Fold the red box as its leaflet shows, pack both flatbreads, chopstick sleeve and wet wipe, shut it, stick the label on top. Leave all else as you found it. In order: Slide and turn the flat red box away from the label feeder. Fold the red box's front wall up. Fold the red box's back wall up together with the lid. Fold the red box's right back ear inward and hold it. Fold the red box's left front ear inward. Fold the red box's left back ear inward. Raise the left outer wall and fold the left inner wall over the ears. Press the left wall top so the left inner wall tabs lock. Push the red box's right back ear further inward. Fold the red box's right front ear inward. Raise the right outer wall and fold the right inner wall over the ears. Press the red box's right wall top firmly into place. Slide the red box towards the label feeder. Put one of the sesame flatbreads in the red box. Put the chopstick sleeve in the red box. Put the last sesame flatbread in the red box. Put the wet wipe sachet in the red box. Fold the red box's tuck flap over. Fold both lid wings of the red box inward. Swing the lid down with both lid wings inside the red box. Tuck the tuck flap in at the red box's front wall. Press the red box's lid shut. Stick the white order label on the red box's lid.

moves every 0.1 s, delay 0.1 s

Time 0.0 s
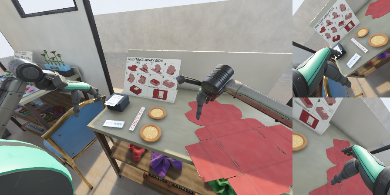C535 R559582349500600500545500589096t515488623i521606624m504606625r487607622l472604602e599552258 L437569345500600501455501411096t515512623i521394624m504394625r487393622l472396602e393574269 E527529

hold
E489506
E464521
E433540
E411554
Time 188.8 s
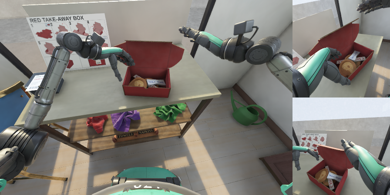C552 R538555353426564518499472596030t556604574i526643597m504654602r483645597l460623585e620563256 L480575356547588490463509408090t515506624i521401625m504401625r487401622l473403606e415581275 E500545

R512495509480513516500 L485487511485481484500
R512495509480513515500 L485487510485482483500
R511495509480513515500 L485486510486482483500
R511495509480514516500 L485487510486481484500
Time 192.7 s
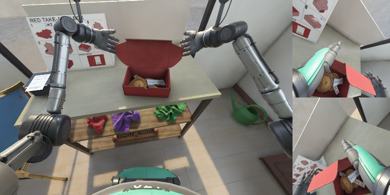C552 R533558378410529532543551574030t556604574i526643597m504654602r483645597l460623584e603570276 L478559383594529516529449419030t557397574i527356597m504346602r482355597l461379587e430581283 E500545

R483500485500507500500l501499501 L514500481500492500500t498499500
R479500488500507501500l501497504 L519500484500493499500l500499499
R475500490500507501500l501495507e490505505 L524500487500494498500t499500500l500501501
R470500493500506502500r500499502 L529500489500494497500r500501500l500503503
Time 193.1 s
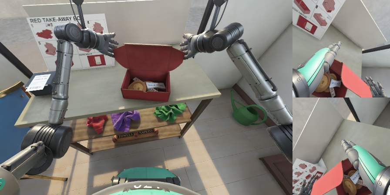C552 R528558373415531543553550568030t556604574i526643597m504654602r483646595l459627579e601572276 L482559377591531528541450423030t556396574i527356597m504346602r483354596l459373579e432586278 E500545

R475500498500505502500r500499502l501495506 L524500493499495498500t499500500r500501501l500502502
R482499499499502502500r500499501l501497504 L518499496498498498500t499500500l499502501e504499502
R485499500498500501500 L516499498497500499500l499502501e498496505
R485499501497499501500m501501499r500500499 L515500499l500502500e498495506
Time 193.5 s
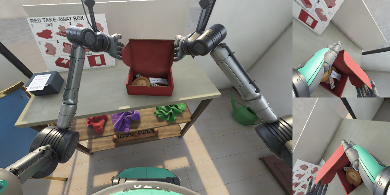C552 R519558372418530548556551565031t556604574i527644596m504654601r483645597l460622586e595573280 L491559374589530533545448427030t555396574i527356597m504346602r483355597l460377585e435586279 E500545

R488500501r499500500 L511500499498500499500l500500499e499497504
Rm500499500r500500501 Ll500499497
Rm500499501 Li500499499l500501499
Ri500497503l500499501 Lm500501501l500501499
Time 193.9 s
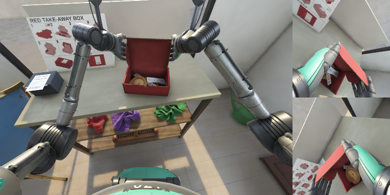C552 R515558372418531547557553563032t556604574i527645595m504655599r483646596l460622586e593573282 L494559374589531533545447428031t555396574i527355596m504346601r483354596l460376583e434585279 E500545

Ri500497504m500497503r500497503 Ll500501500
R507500501500500501500i500497504m500497503r500496504 L493500504500502499500i500501501m500502502r499502502l500501501
R521500504m500497503r499497502 L480500511
R518500505500500501500r499500499l500500499 L483500511l500501502
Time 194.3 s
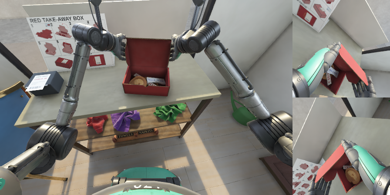C552 R518558372418531548557553563029t556604574i527643598m504653602r483643599l460622587e595573280 L492559375590531532544447427030t555396574i527355596m504347602r482355597l460377582e433584280 E500545

R500500504i500501499m500501500 L501500505i500501501
R486500504 L515500501r500499500l501501502
R482500504l500499502 L519500500m500499500l501501503
R486500502m500501499l500499502 L515500500
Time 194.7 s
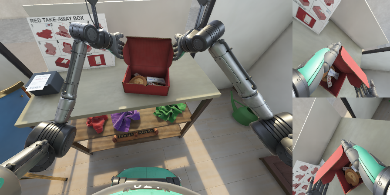C552 R517558374418531548556553563030t556604574i527643597m504654602r482644598l460623585e592573282 L493559377590531531544447427029t555396574i527356597m504347602r482355597l460377583e435584281 E500545

R493500501i500501499m500499500r501499501 Lr500500499
Ri500500499m500498502r501499502l499500500 Lt498499500m500501501r501501501l500502503
Ri500499501m500499501r501499502 Lt498499501m500502502r500499499l500501502
R497500500500499501500i500498502m500497503 L503500499500502499500t499500501i500503503r501502502
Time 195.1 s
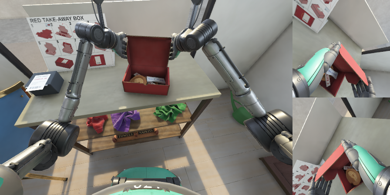C552 R515558375418531548557553563032t556604574i527646594m504656599r482646596l460623586e591573283 L495559377589531532545447428031t554396574i527355595m504345601r482354596l461378586e436584282 E500545

Ri500497503m500496504 Lt500500501m500502502r500502502
Ri500497503r501498502 Lt501501501i500503503m500501500
Ri500497503r501498502 L504500499i500503503m500502502
Ri500497503m500497504 Lt501500500i500503504m500501500l499500500
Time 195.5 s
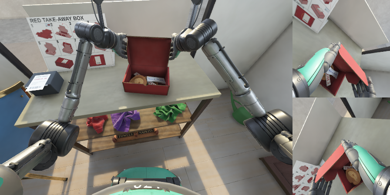C552 R516558375419532549558553562031t556604574i527645595m504654600r482645597l460623586e591573283 L495559377589531532545447428030t555396575i527356595m504346601r482355597l461378587e435584282 E500545

R500500500i500498501m500497504r501499502 L500500502m500502501
R512500506500499501500i500496503m500496504e509496497 L488499511500503499500m500501499l499500499
R518500510500500501500i500498500l500500499 L481499517t501500500m500501499l500499498
R507499508i501502496m500501500r499500500 L492499512500502499500t499500500i500501500m500497495l500498497
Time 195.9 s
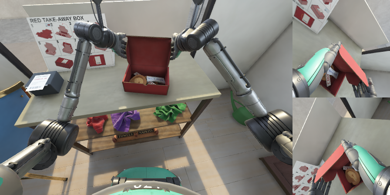C552 R519558377419531549558553562027t556604574i526641601m504651604r483644598l459623585e594572282 L492558380590531531543447427028t556396574i527358599m504349605r482355598l459378586e434582283 E500545

R491500504i500503496m500503498l501500500 L509500502t501500500i500499498m500497496l501500499
R483499502i500502499m500502498r499501499l501500500 L517500497t497499500i500498498l501501501
R484499501l501500500 L516500497m500497496l501501501e500498502
R490499500i500499501m500497503r501498501l501499501 Lt499500500m500499498l501503503
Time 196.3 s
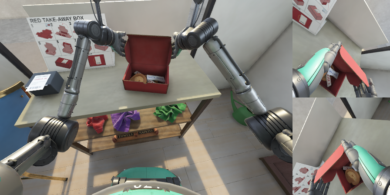C552 R516558379419532549558553562031t556604574i527645596m504654601r482646596l460624584e590572285 L494559381590531530543447427029t555396574i527356596m504347602r482355597l460377584e435581284 E500545

Ri500497502m500496504r501497503l501499502 Lt501500500m500504504l500500501
Ri500498502m500496504r501498501l500499501 Lm500501500l500500501
Rm500496504 L505499498m500504504
R501499498i500498502m500499500l499500500 L499499499i500502502m500501500
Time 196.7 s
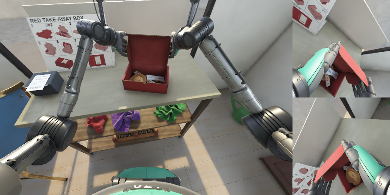C552 R515558379420532550559553561031t556604574i527645595m504655601r482645596l461622585e590571285 L495559381590532531544447427030t556396574i527355595m504346601r482355597l460377585e434581284 E500545

R520499496m500496504r500500501 L480500502t501501501i500502503m500504503
R534499496500499502500m501499500r500499502l500499501 L466500506i500502502m500501498
R527500504500501501500i500501500m501500499r500500501l500500501 L474500512500502499500i500501500m500500499
R511501510m500501499e504496501 L491500514500502499500t499499500i500499499m500498496
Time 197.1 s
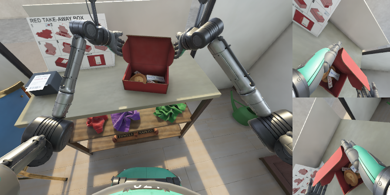C552 R525557378419531550558553561027t556604574i527642597m505650607r482645598l460622585e596572281 L486559383590531530542447427028t557397575i527358598m504349605r482355598l460377585e430580284 E500545

R497500509 L504500509m500498498
R489500504l500498502 L511501501500501500500t500500499
R483500501i500500499m500501499l501497503 L517500496t499499500i500500499
R480500500r500500499l500498501 L519499494i500501500
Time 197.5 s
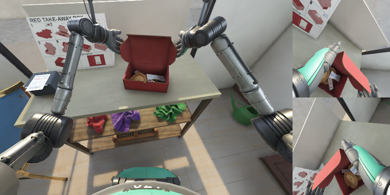C552 R523558381419531550559553561028t556604574i527643597m504649607r482645598l460622586e593571283 L488559386591531527540447426030t556396574i527356597m504347602r482355598l460377585e433579285 E500545

R480500500i500500499m500501499l500501498 L520500494
R482500500m500501499 L517500496t501500500
R489500500m500502497 L511500498t501500500
Rm499501498r500499501l500501500 Lm500501502
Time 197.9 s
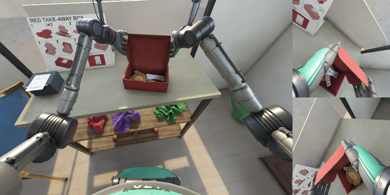C552 R515558381420532551559553561030t556604574i527643596m505654602r482646596l460623584e589571286 L495559384591531528541447426030t556396574i527356596m504345600r482353595l460377585e435579286 E500545

Rm499500499r500499502 Lt499500500i500500501m500501502l500501501
Rm499500499l500499501 Lt500501500m500502503
R496500497501499502500i500500501m499499500 L503500496501501499500t500500501i500501502r500503503
R495502488503498501500m499500499l500499501 L502502487503501498500t499500501m500503503r500503504
